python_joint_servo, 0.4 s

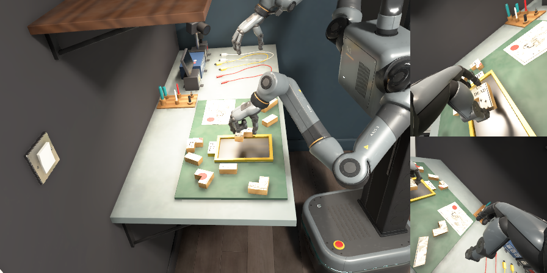R joints 41 147 -23 144 120 -41 38, 431 -301 252, -1 0 -100, 100 0 -1, 73, tips 17 2 124, 28 91 125, 6 92 125, -17 92 121. L joints 42 34 -45 123 28 -96 57, 533 27 87, -1 0 -100, -98 18 1, 35, tips 16 -10 124, 26 -79 125, 6 -44 66, -13 -41 58. Torso joints 563. Camera 701 1010 827, -2 -80 -60, -99 12 -12
right.servo_j([0.719, 2.557, -0.394, 2.511, 2.093, -0.722, 0.672])
right.gripper.move(0.073)
right.move_thumb(0.017, 0.002, 0.124)
right.move_index(0.028, 0.091, 0.125)
right.move_middle(0.006, 0.092, 0.125)
right.move_ring(-0.017, 0.092, 0.121)
left.servo_j([0.737, 0.589, -0.782, 2.140, 0.488, -1.683, 0.996])
left.gripper.move(0.035)
left.move_thumb(0.016, -0.010, 0.124)
left.move_index(0.026, -0.079, 0.125)
left.move_middle(0.006, -0.044, 0.066)
left.move_ring(-0.013, -0.041, 0.058)
torso.move(0.563)

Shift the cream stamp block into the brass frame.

right.servo_j([0.720, 2.557, -0.395, 2.511, 2.093, -0.721, 0.671])
right.move_ring(-0.017, 0.091, 0.121)
left.servo_j([0.732, 0.536, -0.859, 2.102, 0.389, -1.711, 1.110])
left.gripper.move(0.021)
left.move_thumb(0.020, -0.032, 0.121)
left.move_index(0.024, -0.058, 0.120)
left.move_middle(0.006, -0.045, 0.064)
left.move_ring(-0.013, -0.042, 0.057)
